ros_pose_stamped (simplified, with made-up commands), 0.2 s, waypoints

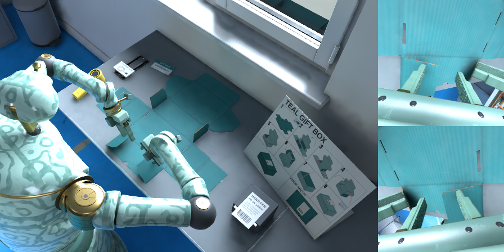R 439 -94 52, -1 47 -88, 0 -88 -47, 60. L 436 31 55, -2 -48 -87, 0 -87 48, 60. Base. Camera 58 -707 1261, 40 41 -82, 71 -70 0
right_pose: {position: {x: 0.4393, y: -0.0940, z: 0.0524}, orientation: {x: -0.970, y: -0.003, z: 0.004, w: 0.244}}
right_gripper: {position: 0.0599}
left_pose: {position: {x: 0.4357, y: 0.0307, z: 0.0554}, orientation: {x: 0.968, y: 0.000, z: -0.008, w: 0.250}}
left_gripper: {position: 0.0603}
base: {forward: 0.0000, left: 0.0000, turn_left: 0.000}

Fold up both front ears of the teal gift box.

right_pose: {position: {x: 0.4678, y: -0.1259, z: 0.1015}, orientation: {x: -0.980, y: -0.003, z: 0.003, w: 0.200}}
left_pose: {position: {x: 0.4648, y: 0.0609, z: 0.1035}, orientation: {x: 0.979, y: -0.003, z: -0.006, w: 0.204}}
left_gripper: {position: 0.0602}
base: {forward: 0.0001, left: 0.0001, turn_left: 0.000}
